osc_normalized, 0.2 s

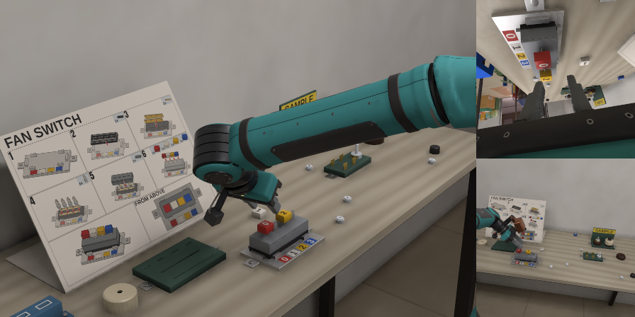R 496 -86 100, 3 -69 -73, 100 4 0, 36. Camera -122 951 715, 50 -77 -39, -84 -54 -3

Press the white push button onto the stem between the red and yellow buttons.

[0.054, -0.072, 0.001, 0.034, 0.010, 0.221, 0.34]
